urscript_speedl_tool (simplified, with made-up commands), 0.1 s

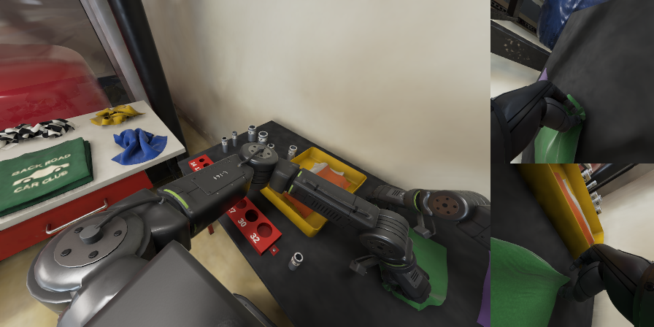R 444 486 302, 27 94 21, -62 0 78, 21, tips 13 16 105, 13 63 106, 6 36 63, -8 34 56, -18 33 50. L 358 494 84, 20 97 17, -63 0 78, 0, tips 11 -31 104, 14 -44 104, 6 -38 53, -9 -36 47, -18 -35 42. Base. Head 36 44. Camera 518, 0 69 72, 100 0 0

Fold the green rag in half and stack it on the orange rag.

right: speedl(in_tool([-0.027, -0.051, -0.052, 0.00, 0.00, 0.00]), a=5)
right: rq_move(177)
right: set_thumb([0.000, 0.000, 0.000])
right: set_index([0.000, 0.000, 0.000])
right: set_middle([0.000, 0.000, 0.000])
right: set_ring([0.000, 0.000, 0.000])
right: set_little([0.000, 0.000, 0.000])
left: speedl(in_tool([0.000, 0.000, 0.000, 0.00, 0.00, 0.00]), a=5)
left: rq_move(254)
left: set_thumb([0.000, 0.000, 0.000])
left: set_index([0.000, 0.000, 0.000])
left: set_middle([0.000, 0.000, 0.000])
left: set_ring([0.000, 0.000, 0.000])
left: set_little([0.000, 0.000, 0.000])
set_base([0.000, 0.000, 0.00])
set_head([0.00, 0.00])
